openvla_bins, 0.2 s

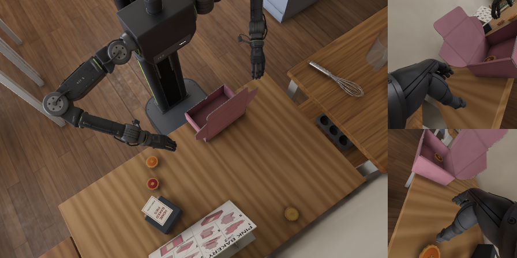R -135 75 1321, 14 45 88, 99 -12 -9, 81, tips 13 -9 104, 17 85 105, 3 88 105, -10 87 102, -24 87 86. L 283 -268 1387, 7 73 68, 5 -69 73, 66, tips 12 0 105, 18 -79 105, 3 -79 105, -10 -79 102, -23 -77 91. Base. Camera 2122, -9 -37 -93

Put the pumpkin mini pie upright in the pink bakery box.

105 150 139 129 132 139 255 128 128 128 128 128 128 128 128 128 128 128 128 128 128 128 128 128 128 128 128 128 208 128 128 128 128 128 128 128 128 128 128 128 128 128 128 128 128 128 128
